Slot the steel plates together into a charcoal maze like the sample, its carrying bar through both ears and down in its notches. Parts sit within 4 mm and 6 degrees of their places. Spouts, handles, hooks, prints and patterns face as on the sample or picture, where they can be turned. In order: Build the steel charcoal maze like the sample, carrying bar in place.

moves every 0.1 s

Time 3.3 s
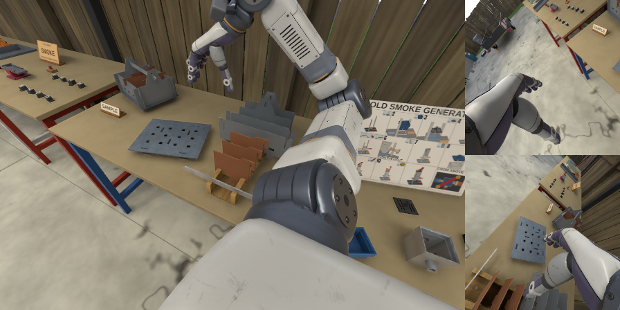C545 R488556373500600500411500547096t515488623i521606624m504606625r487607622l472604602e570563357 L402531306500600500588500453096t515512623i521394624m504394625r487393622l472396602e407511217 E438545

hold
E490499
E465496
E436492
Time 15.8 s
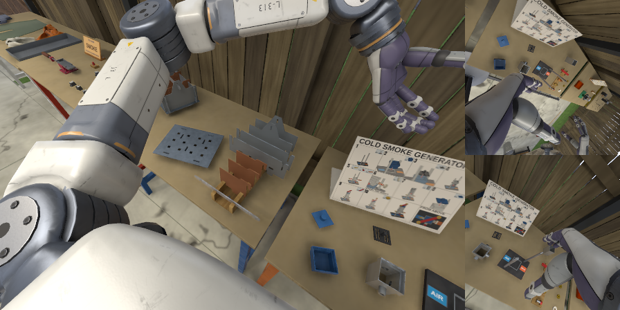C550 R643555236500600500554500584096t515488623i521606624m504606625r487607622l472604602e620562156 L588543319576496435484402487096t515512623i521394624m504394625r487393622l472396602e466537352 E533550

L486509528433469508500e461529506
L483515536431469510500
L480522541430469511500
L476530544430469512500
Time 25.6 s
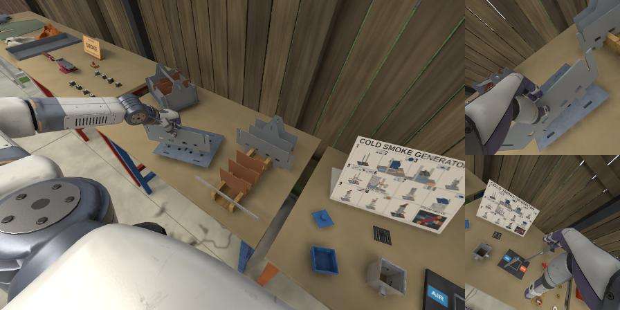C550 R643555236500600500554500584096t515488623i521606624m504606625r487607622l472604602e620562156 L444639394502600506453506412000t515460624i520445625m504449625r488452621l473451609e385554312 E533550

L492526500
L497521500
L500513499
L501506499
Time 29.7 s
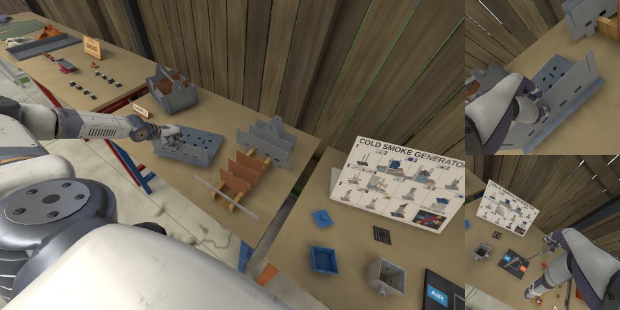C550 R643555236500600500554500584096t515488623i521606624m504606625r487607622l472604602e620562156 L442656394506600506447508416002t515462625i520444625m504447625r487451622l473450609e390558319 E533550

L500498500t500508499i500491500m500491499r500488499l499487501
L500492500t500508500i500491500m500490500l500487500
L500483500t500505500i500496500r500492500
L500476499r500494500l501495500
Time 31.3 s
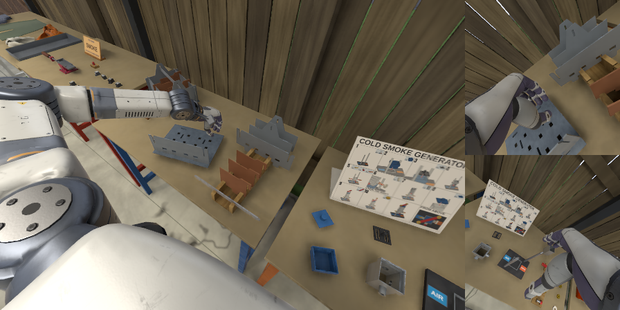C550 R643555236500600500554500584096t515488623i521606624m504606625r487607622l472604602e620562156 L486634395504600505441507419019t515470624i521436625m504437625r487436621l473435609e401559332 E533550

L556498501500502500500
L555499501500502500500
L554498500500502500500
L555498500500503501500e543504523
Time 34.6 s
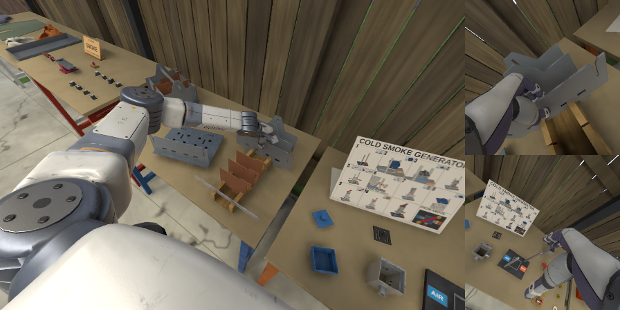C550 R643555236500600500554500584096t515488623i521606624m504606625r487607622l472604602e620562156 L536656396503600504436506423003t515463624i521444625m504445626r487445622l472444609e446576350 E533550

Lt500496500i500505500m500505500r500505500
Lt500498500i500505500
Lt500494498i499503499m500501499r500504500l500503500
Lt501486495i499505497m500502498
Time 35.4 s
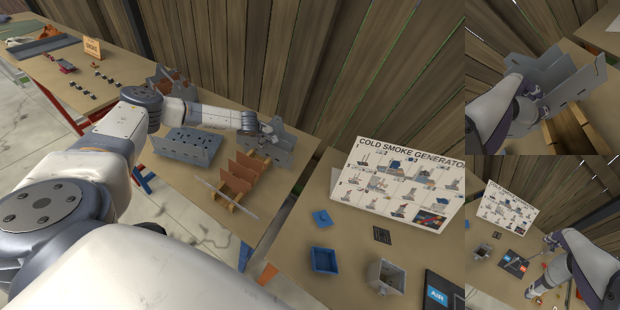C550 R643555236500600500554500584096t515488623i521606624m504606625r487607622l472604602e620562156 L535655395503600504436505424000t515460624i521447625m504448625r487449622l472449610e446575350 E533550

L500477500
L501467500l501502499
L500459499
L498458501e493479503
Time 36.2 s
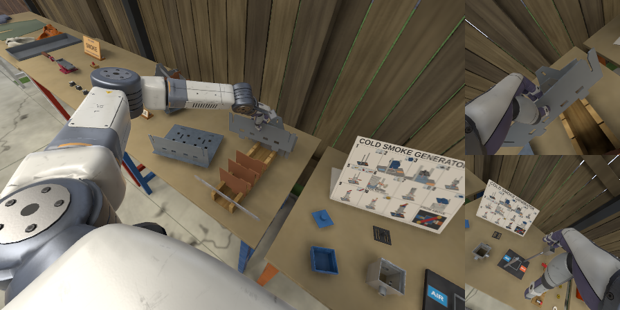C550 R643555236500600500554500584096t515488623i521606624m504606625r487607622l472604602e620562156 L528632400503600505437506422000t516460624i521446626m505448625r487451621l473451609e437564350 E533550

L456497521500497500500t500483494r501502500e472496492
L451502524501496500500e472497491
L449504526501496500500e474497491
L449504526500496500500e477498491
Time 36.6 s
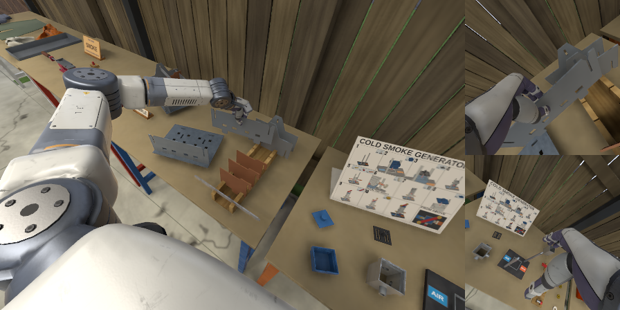C550 R643555236500600500554500584096t515488623i521606624m504606625r487607622l472604602e620562156 L508634410503600505441506419000t516460624i521446626m505448625r488451622l473451609e426562347 E533550

L448504527500496500500e479499491
L449504526501496500500e481499491
L450504525501496500500e484499492
L450503525501495500500e486500493
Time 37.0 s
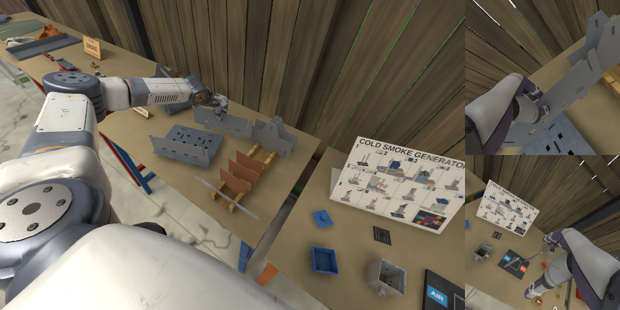C550 R643555236500600500554500584096t515488623i521606624m504606625r487607622l472604602e620562156 L487637421503600506446507416000t516460624i521446626m505448625r488451622l473451609e418563343 E533550

L449503526501495500500e488501493
L450503526501496500500e491503494
L449504526500496500500e495503496
L454507523500496500500e499507499
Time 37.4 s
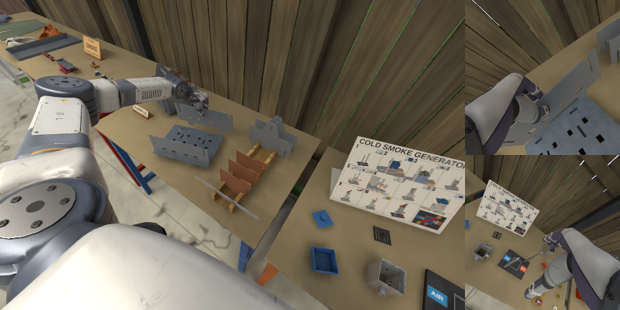C550 R643555236500600500554500584096t515488623i521606624m504606625r487607622l472604602e620562156 L466639431503600506452507413000t516460624i521446626m505448625r488451622l473451609e414564341 E533550

L462510519501497500500e501509499
L474513513501498500500e504511501
L485515507e506509502
L494512503
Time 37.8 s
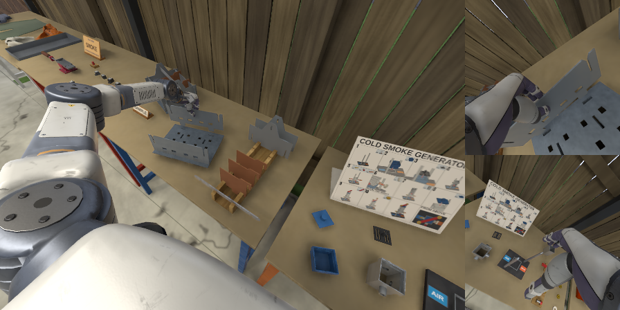C550 R643555236500600500554500584096t515488623i521606624m504606625r487607622l472604602e620562156 L456645436503600507454507411000t516460624i521446626m505448625r488451622l473451609e416568341 E533550

L499507501
L500502499
L500499499
hold
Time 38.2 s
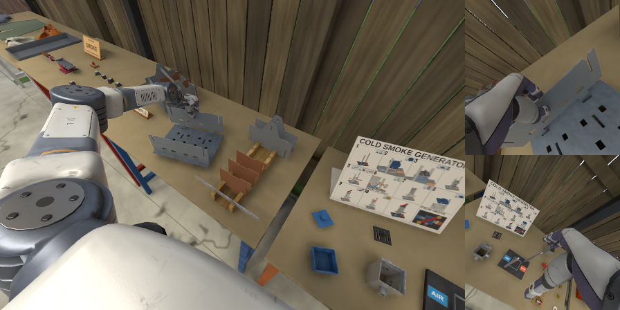C550 R643555236500600500554500584096t515488623i521606624m504606625r487607622l472604602e620562156 L456647437503600507454507412000t516460624i521446626m505448625r488451622l473451609e417569341 E533550

hold
hold
hold
hold
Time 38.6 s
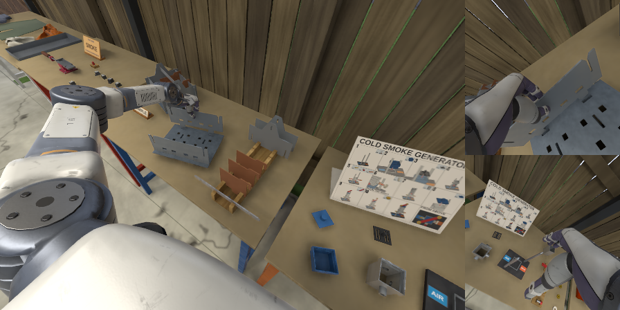C550 R643555236500600500554500584096t515488623i521606624m504606625r487607622l472604602e620562156 L456647437503600507454508411000t516460624i521446626m505448625r488451622l473451609e417569341 E533550

L500496499t499483493m500503498r500503499
hold
L500497499
hold
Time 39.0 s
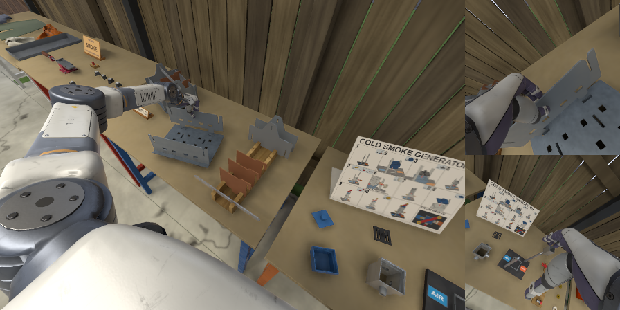C550 R643555236500600500554500584096t515488623i521606624m504606625r487607622l472604602e620562156 L456647437503600507454508411000t516460624i521446626m504448625r487452622l473451609e417569341 E533550

hold
L501498499
L501499499500501500500
L501501499499503501500
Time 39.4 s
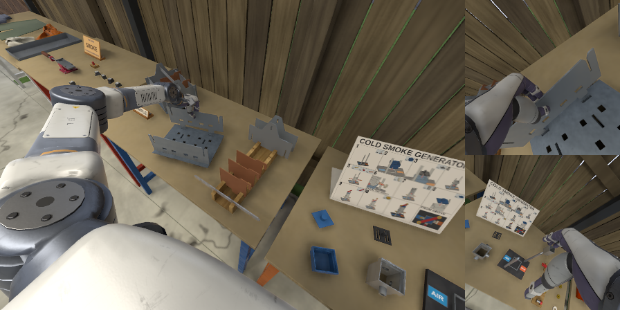C550 R643555236500600500554500584096t515488623i521606624m504606625r487607622l472604602e620562156 L456648436503600507453507412000t516460624i521446626m504448625r487452622l473451609e417569341 E533550

L500502499499504501500
L500503499
L500504499
L500503499
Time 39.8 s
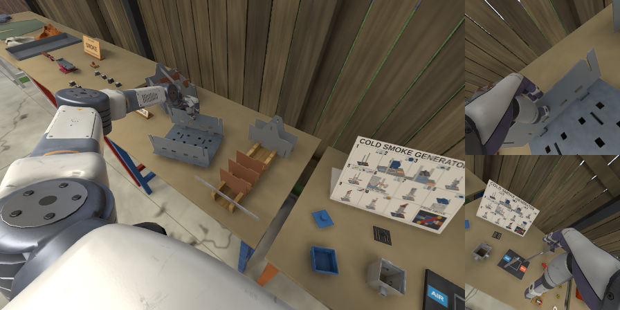C550 R643555236500600500554500584096t515488623i521606624m504606625r487607622l472604602e620562156 L456650436502600506450506413000t516460624i521446626m504448625r487452622l473451609e418571342 E533550

L500503499
L500503500
L500504500
L500504499
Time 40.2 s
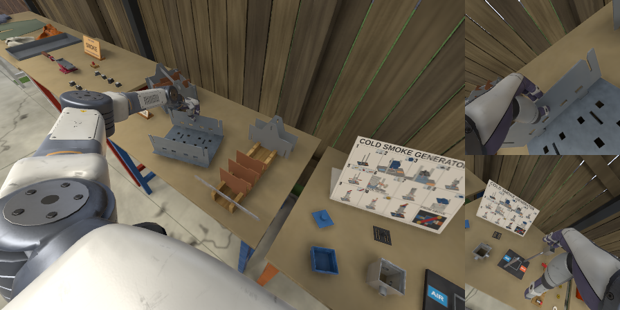C550 R643555236500600500554500584096t515488623i521606624m504606625r487607622l472604602e620562156 L456652436502600506450506413000t516460624i521446626m504448625r487452622l473451609e419573342 E533550

L500503499
L500503499
L500503499
L501503499
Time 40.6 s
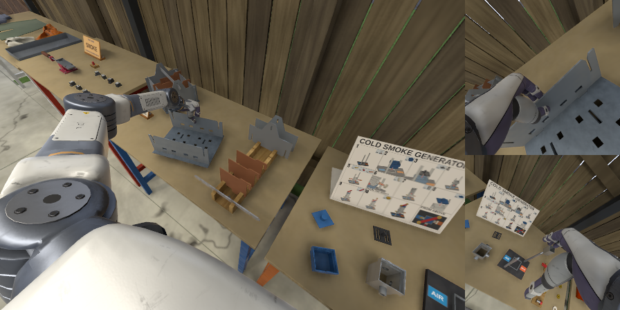C550 R643555236500600500554500584096t515488623i521606624m504606625r487607622l472604602e620562156 L456655436502600506450506413000t516460624i521446626m504448625r487452622l473451609e420574342 E533550

L500501500
L500500500
Lt498483493m500502499r501503498
hold
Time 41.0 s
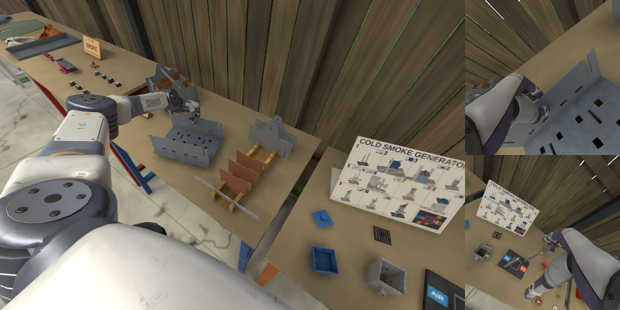C550 R643555236500600500554500584096t515488623i521606624m504606625r487607622l472604602e620562156 L456656436502600506450506413000t515460624i521446626m504448625r487452622l473451609e421575342 E533550

hold
L500500500t499491497i500506498m500501500r500502499
Lt501500500i500501500m500501500r500500501
L500500499t500502500i500498500m500498500r500498500l500498500
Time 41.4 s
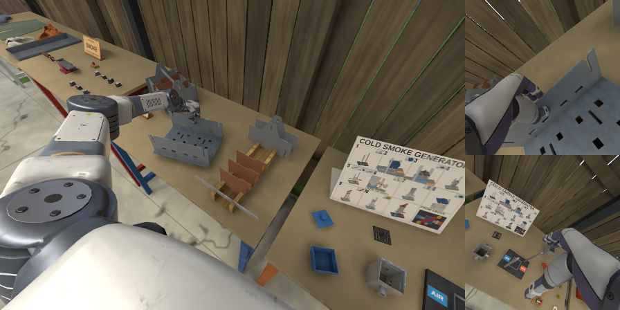C550 R643555236500600500554500584096t515488623i521606624m504606625r487607622l472604602e620562156 L456656437502600506451506413000t516461625i521445626m504448626r487451622l473451609e421575342 E533550

Lt500504500i500496500m500496500r500495500l499496500
L500497499t499509499i500490499m500489499r499483501l499486501
L500491500t499508500m500491500r500487500
L499482500t500505500i500495500r501492499l500492500
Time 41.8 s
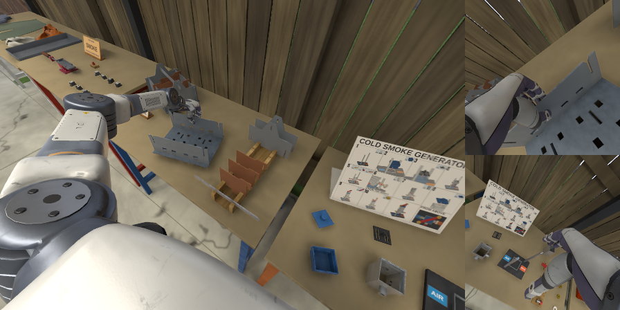C550 R643555236500600500554500584096t515488623i521606624m504606625r487607622l472604602e620562156 L456653436502600506451506413018t515470624i521436625m504438625r487437622l472439610e420574342 E533550

L500474500r501498499l501494499
L501469499i500501500m500499500
L503467498l500497500
L512469496500501500500e492481499
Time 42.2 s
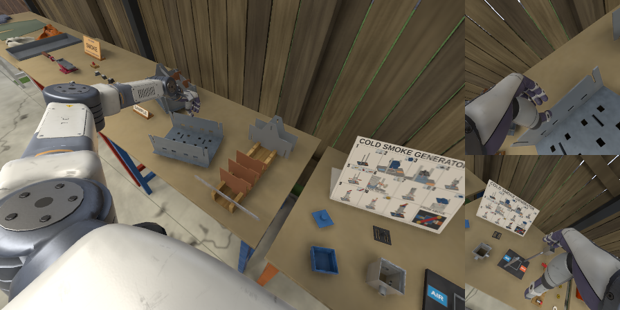C550 R643555236500600500554500584096t515488623i521606624m504606625r487607622l472604602e620562156 L457640436502600506451507413019t515470624i521437625m504437625r487436622l473434609e415568341 E533550

L522473493500502500500
L535479488499502500500
L545485485499503500500
L552489483500503500500
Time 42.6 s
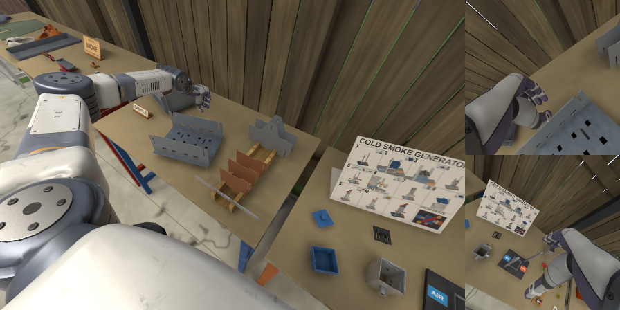C550 R643555236500600500554500584096t515488623i521606624m504606625r487607622l472604602e620562156 L473632431502600506447506415019t515470624i521437625m504437625r487436622l472434609e415562342 E533550

L553490482500503500500
L554490481500503500500e516493509
L554490481499503500500e518493509
L554490482499504500500e520495509
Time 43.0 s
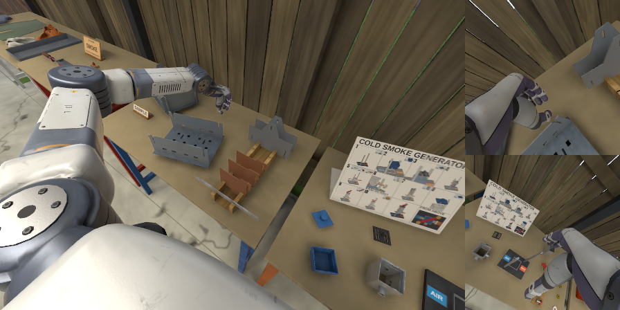C550 R643555236500600500554500584096t515488623i521606624m504606625r487607622l472604602e620562156 L495629423502600505444506418019t515470624i521437625m504437625r487436622l472434609e421560345 E533550

L552491482499504500500e523498510
L552489483500503499500e526497511
L553490482500503500500e528497510
L553490481500503500500e530498510
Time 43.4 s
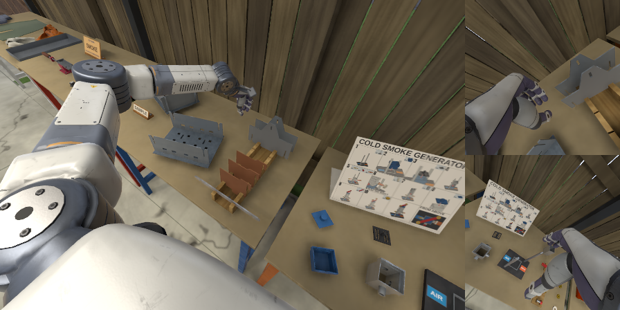C550 R643555236500600500554500584096t515488623i521606624m504606625r487607622l472604602e620562156 L517625416503600505440505420019t515470624i521437625m504437625r487436622l472434609e432559349 E533550

L554490481500503500500e533496509
L553492482500503500500
L549495484500503500500
L539506487499503500500
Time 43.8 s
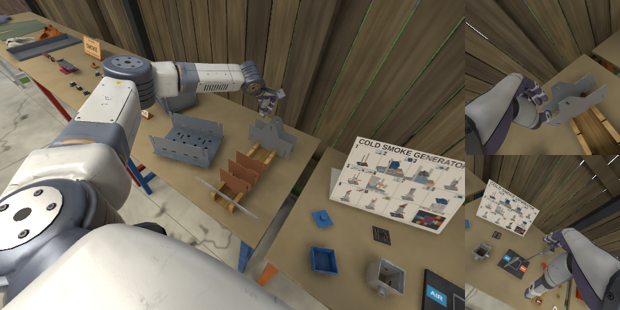C550 R643555236500600500554500584096t515488623i521606624m504606625r487607622l472604602e620562156 L538622409503600505436505423019t515470624i521437625m504437625r487436622l472434609e446559353 E533550

L529516490
L516530494
L506538498e510516499
L501540500e509516499
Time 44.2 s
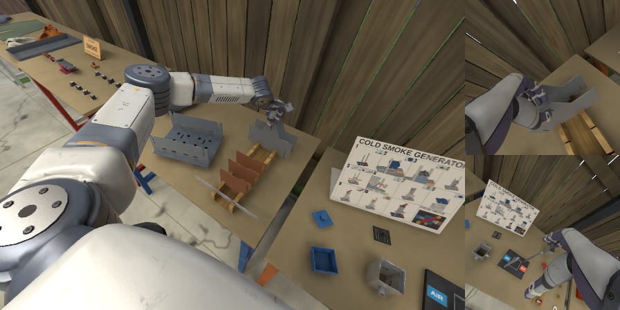C550 R643555236500600500554500584096t515488623i521606624m504606625r487607622l472604602e620562156 L544634407503600504436505424019t515470624i521437625m504437625r487436622l472434609e454563353 E533550

L500535500
L500527500
L500521500
L500513500
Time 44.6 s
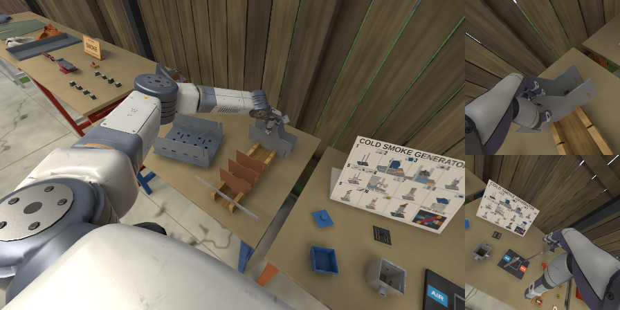C550 R643555236500600500554500584096t515488623i521606624m504606625r487607622l472604602e620562156 L544645407503600504436505423019t515470624i521437625m504437625r487436622l472434609e456569352 E533550

L500508500
hold
L500501500
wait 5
L500501501
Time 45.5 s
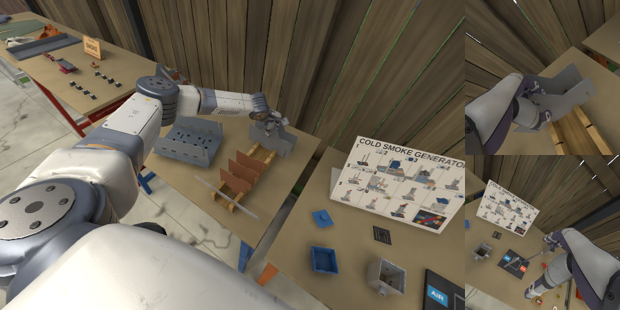C550 R643555236500600500554500584096t515488623i521606624m504606625r487607622l472604602e620562156 L544646407503600504436505423019t515470624i521437625m504437625r487436622l472434609e457570352 E533550

hold
L500501500
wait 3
Lt500495500i500505500m500505500r500505500l500505500
L499501500
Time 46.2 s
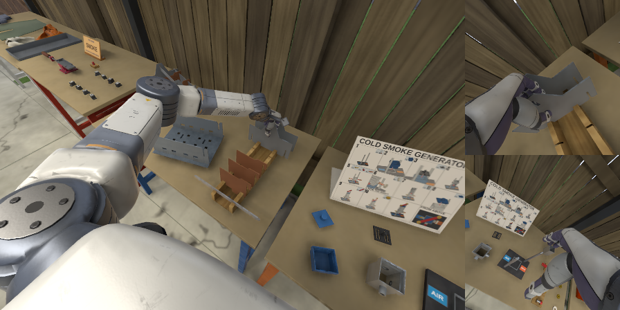C550 R643555236500600500554500584096t515488623i521606624m504606625r487607622l472604602e620562156 L544647407503600504436505424017t515469624i521438625m504438625r487437622l472435609e457571352 E533550

Lt500495500i500505500m500505500r500505500l500505500
Lt500496500i500505500m500505500r500506500l500505500
Lt499496500i500505500m500505500r500505500l500505500
Lt499496500i500505500m500505500r500506500l500505500
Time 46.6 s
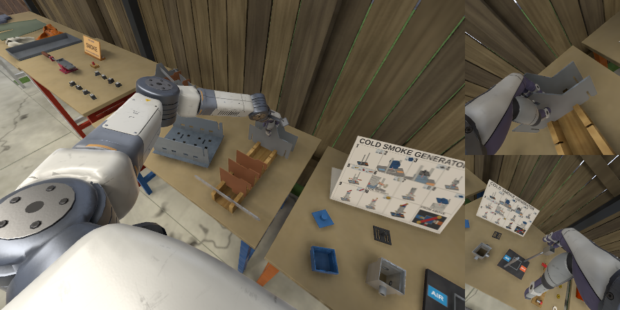C550 R643555236500600500554500584096t515488623i521606624m504606625r487607622l472604602e620562156 L544647407503600504436505423004t515463624i521444626m504445625r487445622l472442609e457571352 E533550

Lt500496500i500505500m500505500l500505500
Lt500499500i500501500m500501500r500505500l500505500
Lt501492497i500504498m500501499l500505500
Lt502485494i500506497m500502498
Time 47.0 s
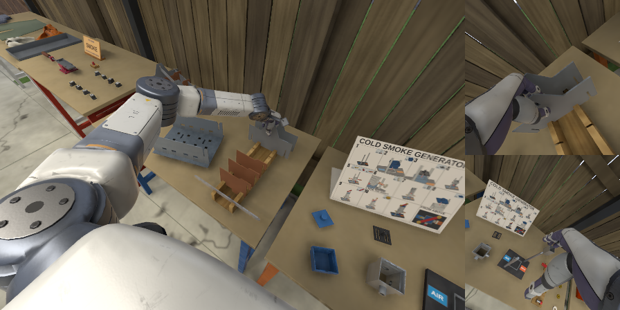C550 R643555236500600500554500584096t515488623i521606624m504606625r487607622l472604602e620562156 L544647407503600504436505424000t515462625i521447626m504447626r487449622l472448609e457571352 E533550

Lt502481492i499509496m500504497r501504498
L500498500r501505498
L500494499i499510496m500505498
L500486500
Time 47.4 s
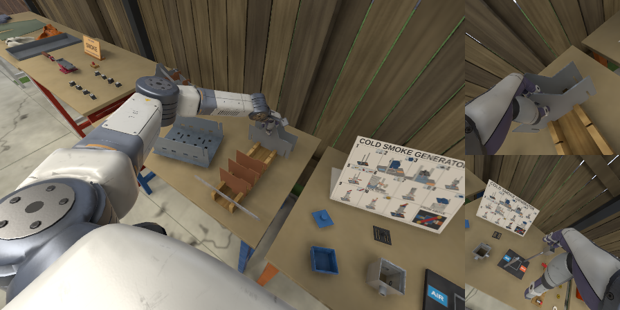C550 R643555236500600500554500584096t515488623i521606624m504606625r487607622l472604602e620562156 L543647407502600504436504424000t515460624i521447625m504447625r487449623l472450609e456570352 E533550

L501476500
L498469500501499499500m501504498
L492463500500497499500e486481502
L482463502500493500500e480479501
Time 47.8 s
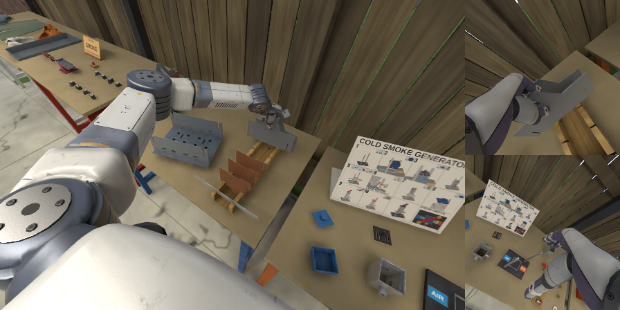C550 R643555236500600500554500584096t515488623i521606624m504606625r487607622l472604602e620562156 L542636407503600504437505423000t516460624i521446626m504448625r487452622l472450609e453565353 E533550

L472466504500488500500e474481499
L462472505500484500500e472486498
L456472507500482500500e469486496
L454474507500481500500e468487494
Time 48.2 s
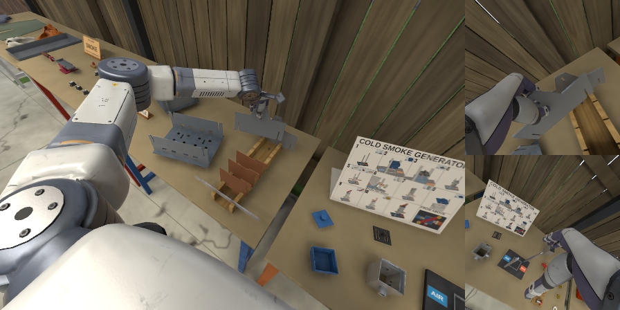C550 R643555236500600500554500584096t515488623i521606624m504606625r487607622l472604602e620562156 L528624409502600505454506411000t516460624i521446626m504448625r487452622l472450609e441559352 E533550

L454475506500481500500
L455477506500481501500t500483493
L454479507499481501500
L453481507500481500500
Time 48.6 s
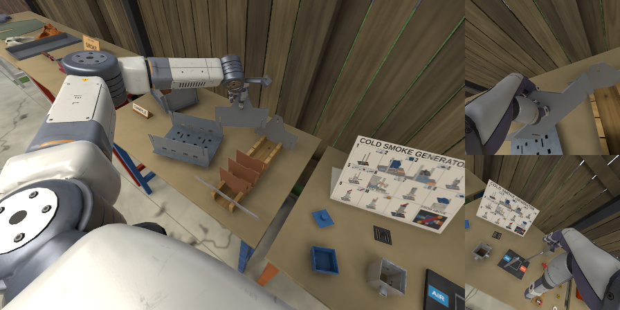C550 R643554236500600500554500584096t515488623i521606624m504606625r487607622l472604602e620561156 L509614412501600505481505402000t516460624i521446626m504448625r487452622l472450609e429555348 E533550

L453484507500481500500e478492491
L453486506500480500500
L453486507500480501500
L454488506500481501500
